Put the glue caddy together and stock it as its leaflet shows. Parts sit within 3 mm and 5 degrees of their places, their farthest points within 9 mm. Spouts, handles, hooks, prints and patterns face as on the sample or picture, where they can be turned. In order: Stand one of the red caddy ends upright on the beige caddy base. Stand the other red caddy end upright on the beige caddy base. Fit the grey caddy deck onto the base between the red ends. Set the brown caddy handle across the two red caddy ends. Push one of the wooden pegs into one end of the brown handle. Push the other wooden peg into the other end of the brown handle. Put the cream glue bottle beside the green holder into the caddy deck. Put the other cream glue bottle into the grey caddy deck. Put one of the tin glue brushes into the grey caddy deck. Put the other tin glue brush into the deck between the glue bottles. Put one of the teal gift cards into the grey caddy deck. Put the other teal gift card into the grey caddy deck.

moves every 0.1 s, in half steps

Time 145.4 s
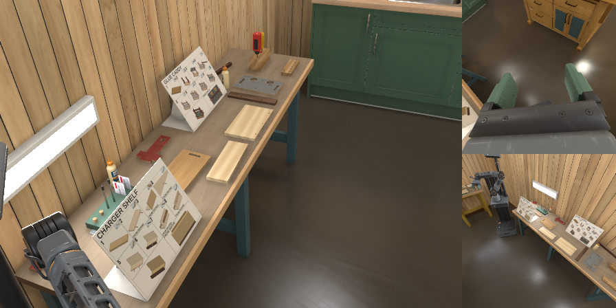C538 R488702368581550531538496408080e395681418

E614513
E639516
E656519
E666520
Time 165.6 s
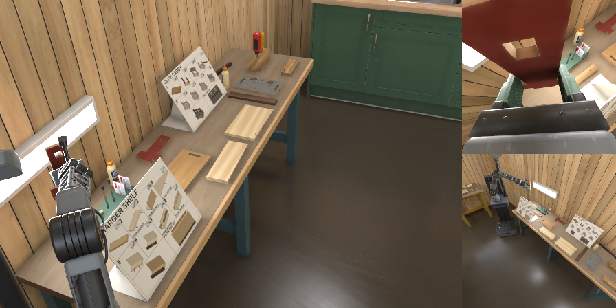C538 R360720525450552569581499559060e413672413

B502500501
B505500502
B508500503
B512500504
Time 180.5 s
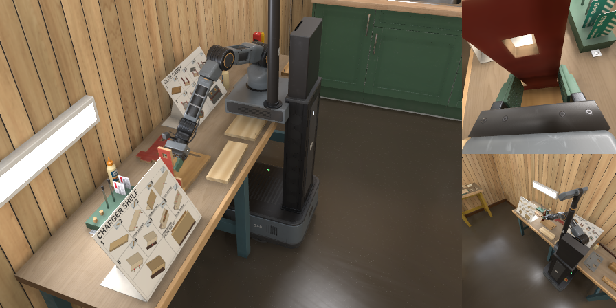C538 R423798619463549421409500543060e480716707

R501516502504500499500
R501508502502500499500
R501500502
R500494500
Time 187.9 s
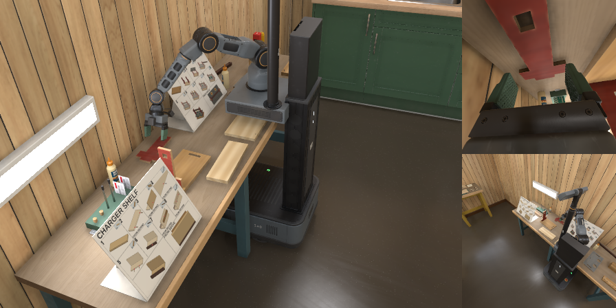C538 R397808688486592465592499460081e463707735

R499506498
hold
hold
hold
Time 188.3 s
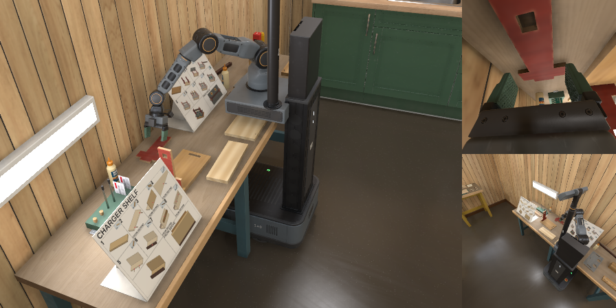C538 R397808688486592465593500462081e463708735

R499518496501500502500
R497536490
R494548487
R494544487
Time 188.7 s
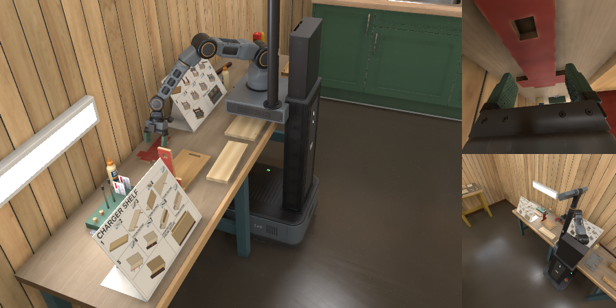C538 R396814686485593465593501462081e462713733

R497538490
R496526493
R496514495
hold
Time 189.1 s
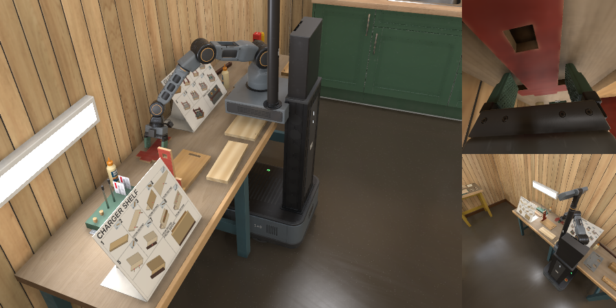C538 R396821685485593465593501462081e460719732

hold
R500498500500500500460
R501498502500500500460
R500500500500500500460
R500500500
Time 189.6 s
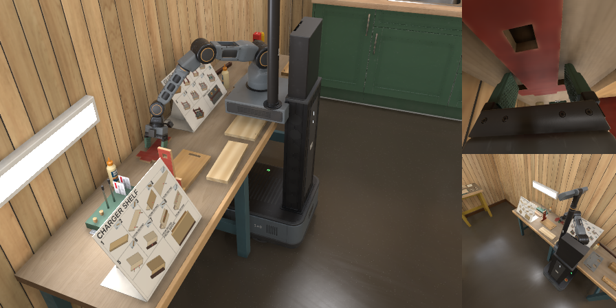C538 R396821685485593465593501462074e460718731

R500500500500500500460
R500498500500500500460
R500500500500500500460
R500500500500500500490
R501500502500500500490
R501500502500500500490
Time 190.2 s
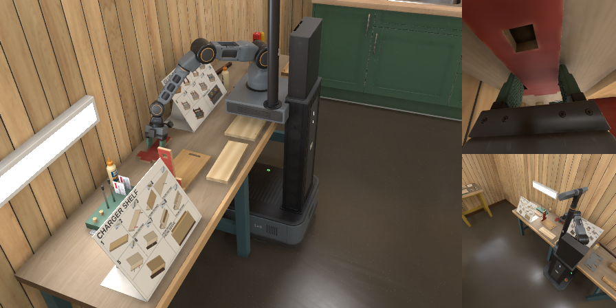C538 R396821685485593465593501462060e460719731

hold
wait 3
R500482500
R500464500
R500448500
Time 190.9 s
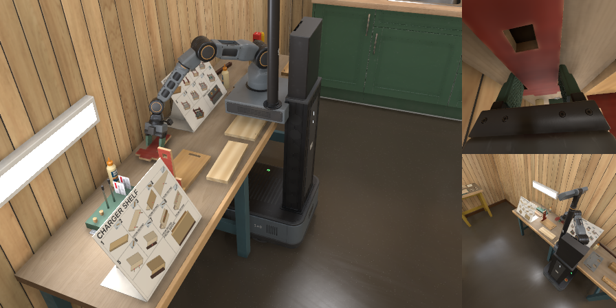C538 R396816685485593465593501462060e461716732

R500444500
R500440500
R500442500
R500452500
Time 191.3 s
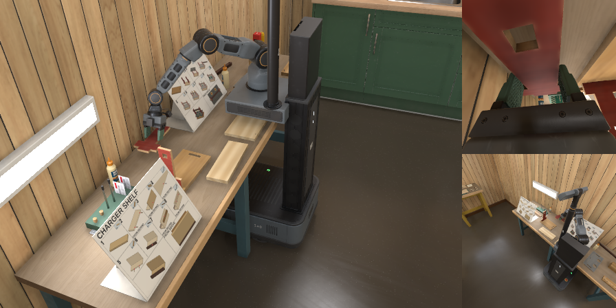C538 R396804685485593465593501462060e464708733

R500466500
R500482500
hold
hold
hold
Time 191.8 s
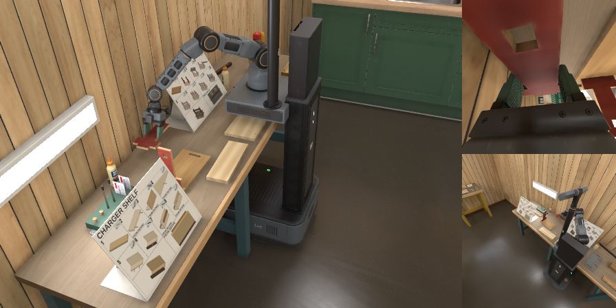C538 R396801685485593465593501462060e465705734

B496500500
B485500500
B470500500
R504496499 B456500501
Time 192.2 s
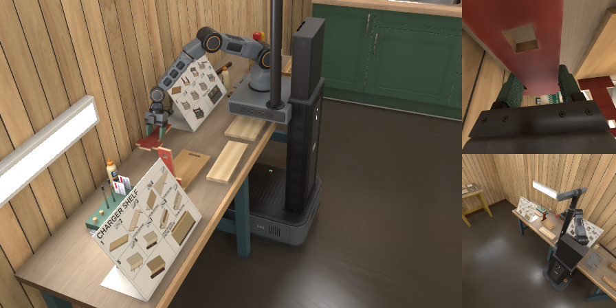C538 R401801683485593465593500462060e470706732

B446500501
B442500501
B442500501
B448500501
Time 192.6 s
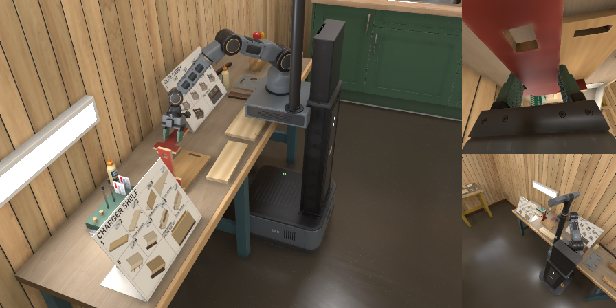C538 R423801673485593465593501462060e492705722

B458500501
B472500500
hold
hold
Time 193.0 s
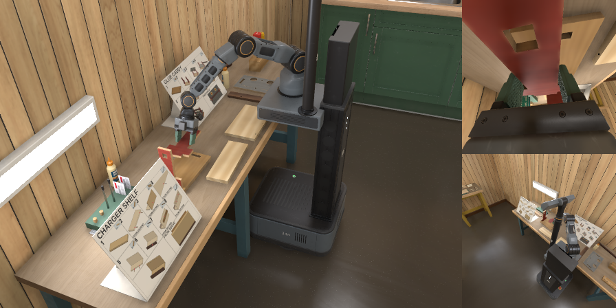C538 R435800667485593465593501463060e504705717

hold
hold
hold
hold
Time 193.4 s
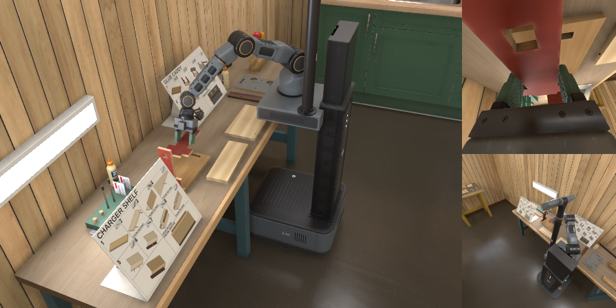C538 R434801668485593465593501463060e503705717

hold
hold
R503498500497506497500
R503496500495512491500
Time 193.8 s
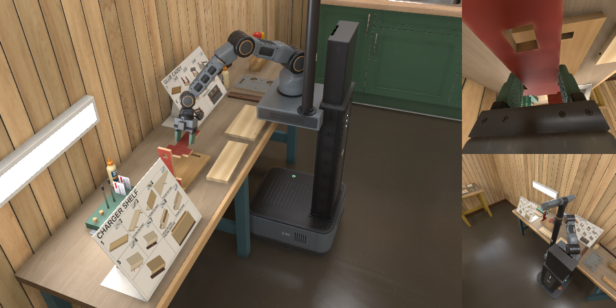C538 R434801668485593465592500461060e503705717

R506492501491518486500
R507490499489524480500
R510490500488528479500
R507490499487528477500
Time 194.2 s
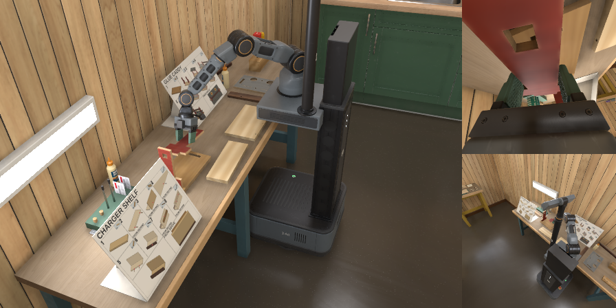C538 R436799668491591460584485447060e503705718

R507490499487528477500
R509490498487528477500
R509488498487528477500
R507488499488528476500
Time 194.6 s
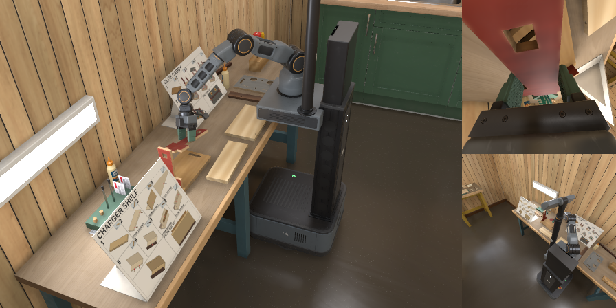C538 R438797667497588453567467434060e503704720

R507490499488528476500
R509490498487528477500
R509488498487528477500
R506488498488528476500
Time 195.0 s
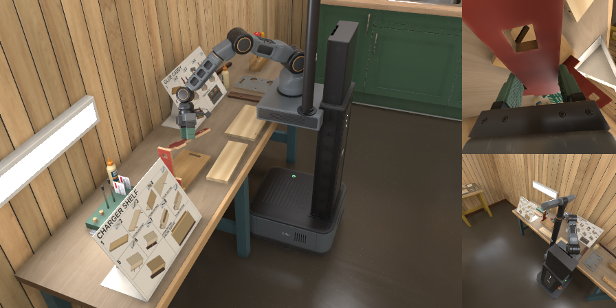C538 R439795667501583445545450426060e502704722

R504490499488528476500
R504490499487528477500
R506488498487526477500
R506488498485526476500
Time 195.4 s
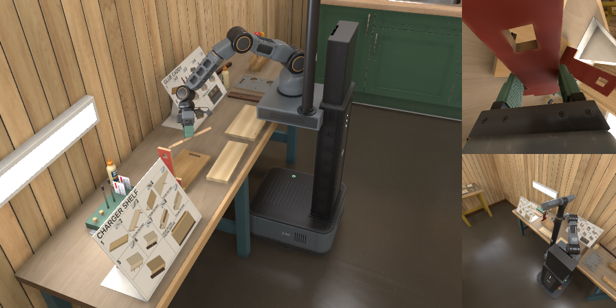C538 R440793667503578437520438424060e502703724

R504488499487528475500
R504488499487528475500
R503488497487526477500
R503488497487526477500
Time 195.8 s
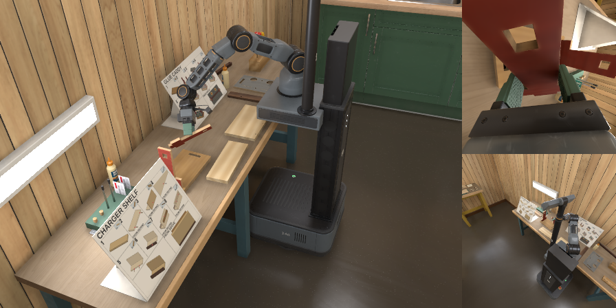C538 R441790666504570429493429430060e502702725

R504488499488526476500
R504488499487526475500
R503490497487526475500
R502488499487528475500
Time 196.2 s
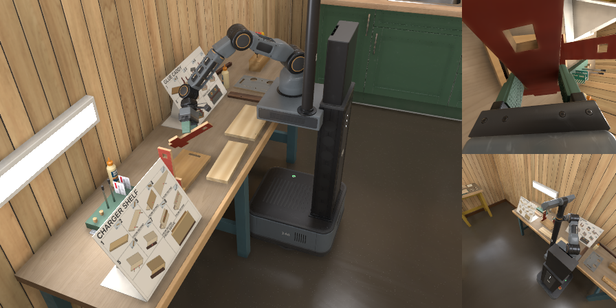C538 R442788666501563422467427440060e502701726

R502488499488528476500
R502488499487526477500
R502488499485526476500
R502488499487526475500
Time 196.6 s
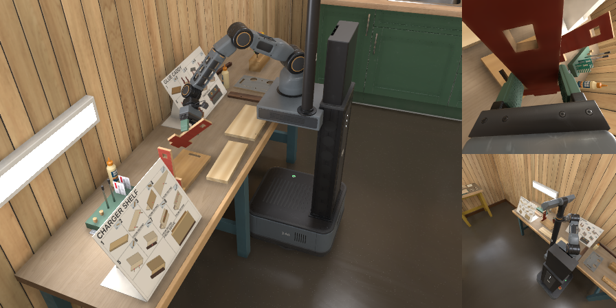C538 R442786665497556417447429454060e503700727

R502490499487526475500
R502490499487526475500
R500490500487526475500
R500488500488526476500
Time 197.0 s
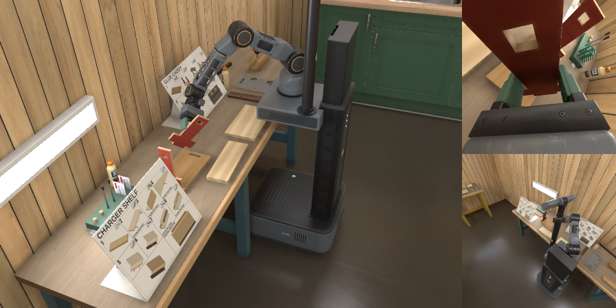C538 R442784665490549413424440475060e504698728

R500490500488526476500
R502492499485526476500
R500494500485526476500
R500494500487526475500
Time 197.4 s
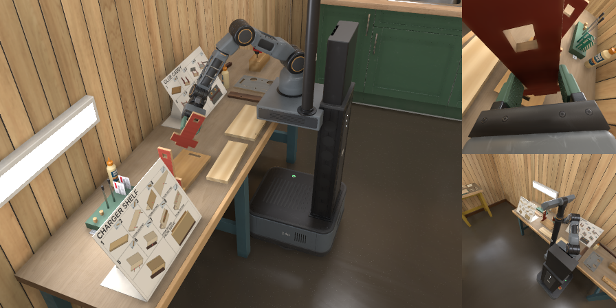C538 R442782665481543412412453496060e505697728

R500496500487526475500
R500500500487526475500
R498504501487526475500
R498506501487526475500
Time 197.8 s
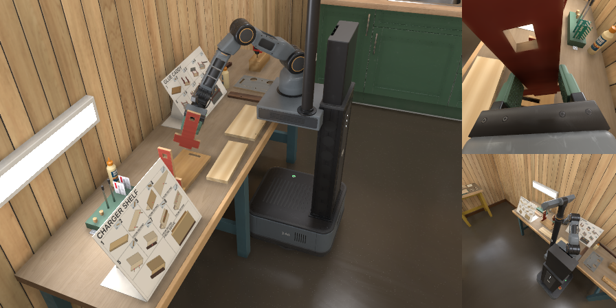C538 R442782665472539412406471518060e506696727

R498510501488524476500
R500514500488524476500
R498516501489522478500
R500516503492520481500
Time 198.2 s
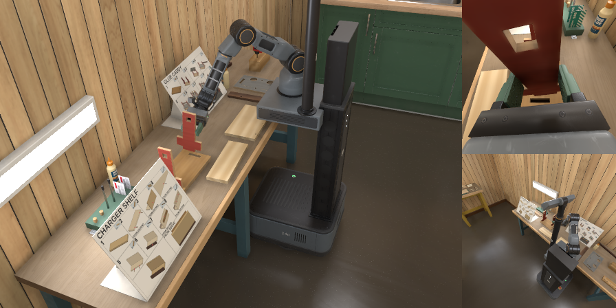C538 R442785665463537415407491536060e506697726

R498514501493514485500
R500510500495510491500
R500506500
R501502502499502498500
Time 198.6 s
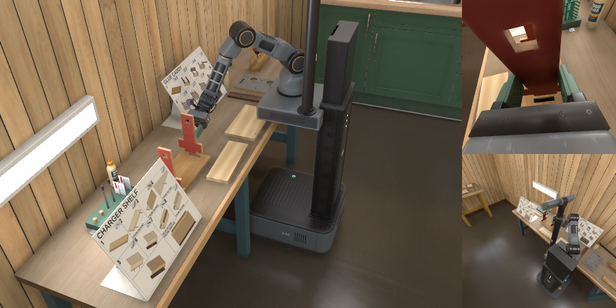C538 R442787665459537416410499543060e505698725

hold
hold
R509512505
R516524510499498498500
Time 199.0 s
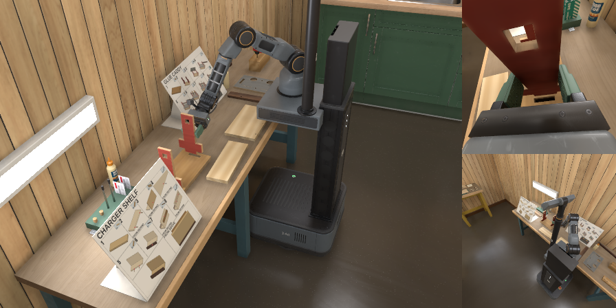C538 R442788665460537416410499543060e505698725

R515528511
R509524508
R505520503
R501518502
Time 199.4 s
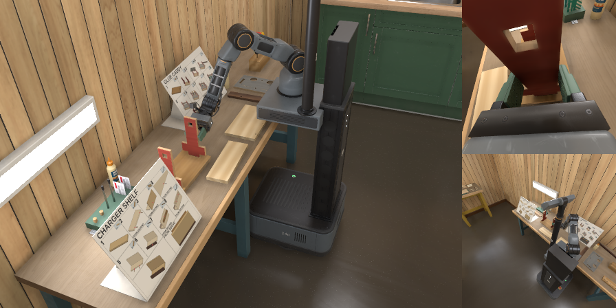C538 R445794667460537416410500543060e503701725

R500516500
R500518500
hold
hold
